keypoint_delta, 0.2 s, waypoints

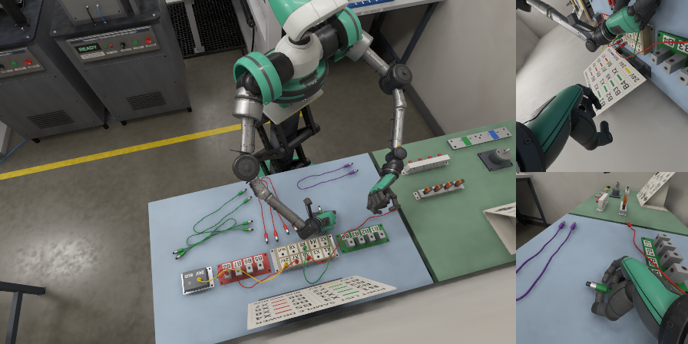R 246 1175 417, -6 87 49, 99 -1 13, 10, tips 18 28 106, 18 64 108, 6 43 74, -10 40 66, -21 39 59. L 426 939 327, 22 17 -96, 98 -1 22, 15, tips 17 -26 106, 18 -67 107, 6 -43 74, -10 -40 66, -21 -39 60. Base. Camera 2021, -3 88 47, 100 3 0

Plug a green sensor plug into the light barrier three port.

R499503500505500501496500500t499501500i500495500m500501499r500499499l500500499 L500500499505501502496501500i500499500m500500501r500500500l500500500 B500500500
